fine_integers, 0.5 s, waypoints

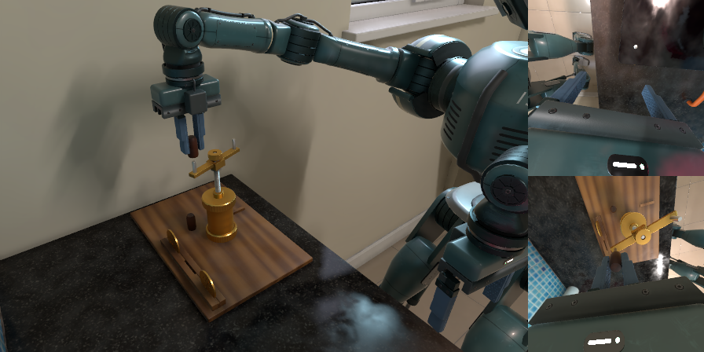R 604 -229 268, 1 -1 -100, -98 -22 0, 20. L 339 198 159, 0 0 -100, 100 4 0, 100. Base. Camera 733 402 586, -34 -78 -52, -91 40 -1
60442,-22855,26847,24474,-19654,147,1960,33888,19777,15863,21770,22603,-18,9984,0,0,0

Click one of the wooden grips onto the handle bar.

60405,-22581,26159,24430,-19614,312,37,33887,19785,15864,21767,22602,-13,9985,8,23,3
